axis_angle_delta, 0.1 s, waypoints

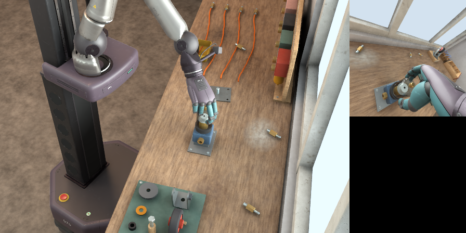R 528 15 139, -2 0 -100, 88 -47 -1, 57, tips 15 11 124, 24 82 125, 7 82 126, -10 40 65, -21 39 59. Base. Camera 1037 -911 1179, -39 58 -71, 82 57 1

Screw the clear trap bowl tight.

position: 0.1 0.0 0.2; rotation: 0.01 -0.02 1.00 30.8; gripper: 5.7; thumb: 0.0 0.0 0.0; index: 0.0 0.0 0.0; middle: 0.0 0.0 0.0; ring: 0.0 0.0 0.0; little: 0.0 0.0 -0.1
base: 0.0 0.1 0.0
